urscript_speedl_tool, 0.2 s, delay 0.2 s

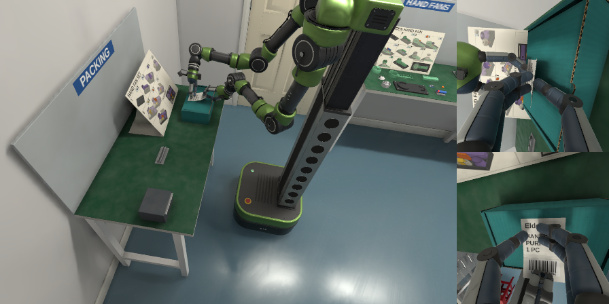R -132 968 1191, -4 98 -20, 12 21 97, 14, tips 0 -16 145, 12 14 146, -12 15 146. L -50 958 1193, -83 44 33, 45 89 -6, 0, tips 0 8 145, 12 -8 146, -12 -9 146. Base. Camera 1083, 6 78 63, 100 -8 0

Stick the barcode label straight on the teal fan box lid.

speedl(in_tool([-0.003, 0.004, 0.015, 0.00, 0.00, 0.00]), a=5) # right
rq_move(226) # right
set_thumb([0.000, 0.000, 0.000]) # right
set_index([0.000, 0.000, 0.000]) # right
set_middle([0.000, 0.000, 0.000]) # right
speedl(in_tool([0.000, 0.000, 0.000, 0.00, 0.00, 0.00]), a=5) # left
rq_move(215) # left
set_thumb([0.000, 0.020, 0.005]) # left
set_index([0.000, 0.000, 0.000]) # left
set_middle([0.000, -0.002, 0.005]) # left
set_base([0.000, 0.000, 0.00])
